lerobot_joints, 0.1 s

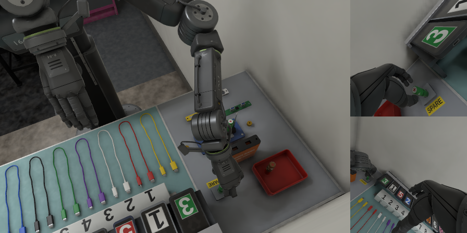R joints 137 5 -113 101 -84 67 -87, 468 75 379, 0 0 -100, 100 0 0, 81, tips 13 -10 103, 18 89 104, 3 90 105, -11 90 102, -24 88 86. L joints 63 44 -75 71 47 -50 35, 657 309 80, 0 9 -100, -100 -1 0, 28, tips 12 -19 105, 20 -60 105, 6 -60 105, -8 -34 55, -18 -32 50. Torso joints 784. Base. Camera 805 147 774, -50 16 -85, 39 92 -6
{"right_j1.pos": 136.9, "right_j2.pos": 4.8, "right_j3.pos": -113.0, "right_j4.pos": 101.2, "right_j5.pos": -84.0, "right_j6.pos": 66.6, "right_j7.pos": -86.8, "right_grip.pos": 100, "right_thumb_x.pos": 12.5, "right_thumb_y.pos": -10.4, "right_thumb_z.pos": 103.3, "right_index_x.pos": 17.8, "right_index_y.pos": 89.0, "right_index_z.pos": 104.3, "right_middle_x.pos": 3.3, "right_middle_y.pos": 89.6, "right_middle_z.pos": 105.3, "right_ring_x.pos": -10.6, "right_ring_y.pos": 89.9, "right_ring_z.pos": 102.2, "right_little_x.pos": -23.7, "right_little_y.pos": 87.8, "right_little_z.pos": 85.8, "left_j1.pos": 62.8, "left_j2.pos": 43.6, "left_j3.pos": -74.5, "left_j4.pos": 70.5, "left_j5.pos": 47.4, "left_j6.pos": -50.5, "left_j7.pos": 35.5, "left_grip.pos": 35, "left_thumb_x.pos": 12.5, "left_thumb_y.pos": -18.9, "left_thumb_z.pos": 104.8, "left_index_x.pos": 20.3, "left_index_y.pos": -60.1, "left_index_z.pos": 105.2, "left_middle_x.pos": 5.6, "left_middle_y.pos": -59.8, "left_middle_z.pos": 104.8, "left_ring_x.pos": -8.5, "left_ring_y.pos": -33.9, "left_ring_z.pos": 55.3, "left_little_x.pos": -18.0, "left_little_y.pos": -32.5, "left_little_z.pos": 50.3, "t1.pos": 783.9, "forward.pos": 0.0, "left.pos": 0.0, "turn_left.pos": 0.0}

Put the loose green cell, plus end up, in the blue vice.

{"right_j1.pos": 137.0, "right_j2.pos": 4.8, "right_j3.pos": -112.9, "right_j4.pos": 101.1, "right_j5.pos": -83.9, "right_j6.pos": 66.7, "right_j7.pos": -87.0, "right_grip.pos": 100, "right_thumb_x.pos": 12.5, "right_thumb_y.pos": -10.3, "right_thumb_z.pos": 103.3, "right_index_x.pos": 17.8, "right_index_y.pos": 89.0, "right_index_z.pos": 104.3, "right_middle_x.pos": 3.3, "right_middle_y.pos": 89.6, "right_middle_z.pos": 105.3, "right_ring_x.pos": -10.6, "right_ring_y.pos": 89.9, "right_ring_z.pos": 102.2, "right_little_x.pos": -23.7, "right_little_y.pos": 87.8, "right_little_z.pos": 85.8, "left_j1.pos": 63.1, "left_j2.pos": 41.9, "left_j3.pos": -77.4, "left_j4.pos": 68.4, "left_j5.pos": 44.7, "left_j6.pos": -49.8, "left_j7.pos": 37.2, "left_grip.pos": 25, "left_thumb_x.pos": 12.5, "left_thumb_y.pos": -24.9, "left_thumb_z.pos": 103.8, "left_index_x.pos": 20.3, "left_index_y.pos": -55.1, "left_index_z.pos": 105.2, "left_middle_x.pos": 5.6, "left_middle_y.pos": -55.8, "left_middle_z.pos": 104.9, "left_ring_x.pos": -8.5, "left_ring_y.pos": -34.0, "left_ring_z.pos": 55.4, "left_little_x.pos": -17.8, "left_little_y.pos": -32.4, "left_little_z.pos": 50.3, "t1.pos": 782.8, "forward.pos": 0.0, "left.pos": -0.1, "turn_left.pos": 0.0}
